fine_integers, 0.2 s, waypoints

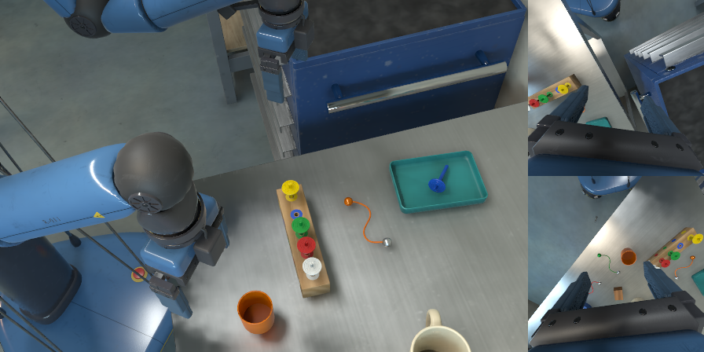R 569 -57 1071, 0 0 -100, 0 100 0, 94. L 518 342 1028, 0 0 -100, 0 100 0, 94. Base. Camera 836 -281 1728, -31 48 -82, 91 41 -10
56852,-5662,107052,-2,31408,-22,9400,51801,34156,102756,-3,31411,-24,9400,0,0,0

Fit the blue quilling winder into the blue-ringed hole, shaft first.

56916,-5787,107018,1,31418,-2,9400,51880,34026,102753,-1,31418,0,9400,330,3970,-969
